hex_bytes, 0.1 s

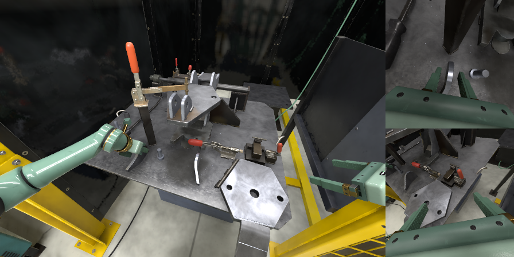R 396 379 240, -37 63 68, 88 0 48, 110. L -234 507 436, 17 85 51, 95 0 -31, 40. Base. Head 17 41. Camera 564, 0 66 75, 100 0 0

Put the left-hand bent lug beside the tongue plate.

8008008008008008000007FC8027FD800800800FFF800800800800800
